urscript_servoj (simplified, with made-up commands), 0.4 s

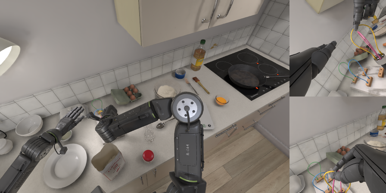R joints 142 25 -124 121 66 -73 172, 542 -73 265, 65 41 -64, 53 -85 0, 0, tips 12 34 105, 14 48 105, 5 37 60, -8 34 54, -18 33 49. L joints 77 47 -60 112 68 -50 22, 559 62 221, 33 -34 -88, -63 62 -47, 25, tips 46 -87 62, 23 -121 81, 3 -129 86, -15 -122 82, -33 -101 74. Torso joints 680. Base. Camera 78 -89 836, 60 -28 -75, -46 -89 -4
right: servoj([2.4794, 0.4402, -2.1672, 2.1060, 1.1586, -1.2692, 3.0093])
right: rq_move(255)
right: set_thumb([0.012, 0.034, 0.105])
right: set_index([0.014, 0.048, 0.105])
right: set_middle([0.005, 0.037, 0.060])
right: set_ring([-0.008, 0.034, 0.054])
right: set_little([-0.018, 0.033, 0.049])
left: servoj([1.3452, 0.8134, -1.0466, 1.9536, 1.1858, -0.8755, 0.3817])
left: rq_move(176)
left: set_thumb([0.046, -0.087, 0.062])
left: set_index([0.023, -0.121, 0.081])
left: set_middle([0.003, -0.129, 0.086])
left: set_ring([-0.015, -0.122, 0.082])
left: set_little([-0.033, -0.101, 0.074])
set_torso([0.680])
set_base([0.000, 0.000, 0.0000])

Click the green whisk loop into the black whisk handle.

right: rq_move(242)
right: set_thumb([0.012, 0.027, 0.105])
right: set_index([0.013, 0.051, 0.105])
right: set_middle([0.005, 0.037, 0.061])
right: set_ring([-0.008, 0.034, 0.055])
left: set_index([0.023, -0.121, 0.080])
left: set_ring([-0.014, -0.121, 0.082])
left: set_little([-0.033, -0.102, 0.072])
